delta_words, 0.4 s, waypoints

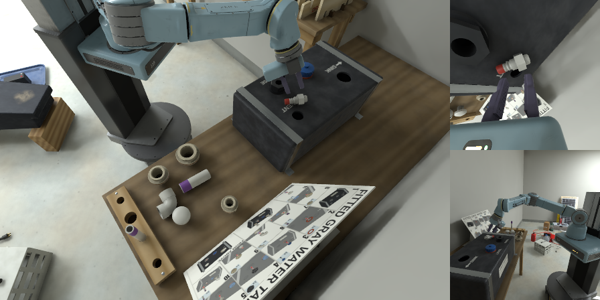R 207 490 510, 44 85 -27, 90 -44 9, 28. Camera 729, 0 86 51, 100 1 0

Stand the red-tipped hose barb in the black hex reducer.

R left 16 up 4 near 13 tipaway 26 cw 28 tipright 17
